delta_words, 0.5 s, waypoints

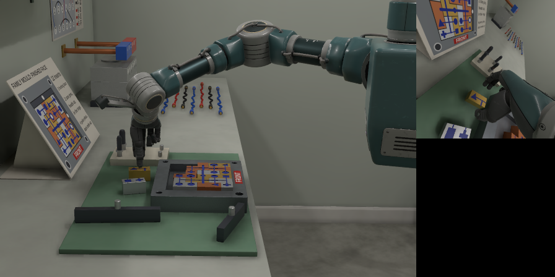R -169 456 1347, -1 100 1, -13 -1 99, 59, tips 15 9 124, 24 84 125, 7 83 126, -10 40 66, -21 39 60. Base. Camera 1382, 1 29 96, 100 -2 0

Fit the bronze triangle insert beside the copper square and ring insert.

R left 2 down 31 away 1 tipnear 1 ccw 1 close 16t500508500i500490500m500491499l500500500
